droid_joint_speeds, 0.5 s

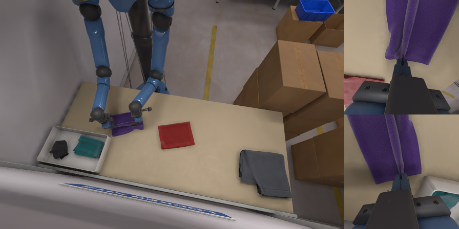R joints -14 34 63 4 -100 -98, 604 -73 67, -7 5 -100, 92 38 -4, 5. L joints -11 18 90 3 -108 -55, 527 115 66, -2 -5 -100, -92 -38 4, 4. Torso joints 700. Base. Camera 941 429 1186, -41 -7 -91, -18 98 0

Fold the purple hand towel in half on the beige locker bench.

[-0.01, 0.26, -0.67, -0.02, 0.25, 0.01, 0.96, 0.07, 0.13, -0.39, 0.09, 0.10, -0.07, 0.97, 0.000, 0.000, 0.000, 0.000]
